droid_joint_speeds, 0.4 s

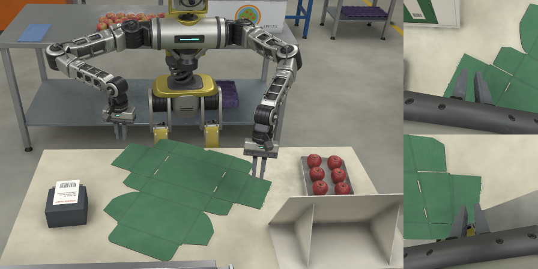R joints 72 70 -84 122 79 -84 68, 354 -276 112, 0 0 -100, -25 -97 0, 14. L joints 93 27 -113 63 96 -56 23, 625 184 115, 29 -8 -95, -25 -97 0, 14. Torso joints 417. Base. Camera 1730 -169 1062, -81 12 -57, 12 99 3

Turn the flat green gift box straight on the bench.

[-0.47, 0.28, -0.26, 0.15, -0.52, 0.53, 0.03, 1.00, -0.42, -0.02, 0.10, -0.57, 0.13, 0.00, -0.58, 1.00, -0.001, 0.000, 0.000, 0.000]
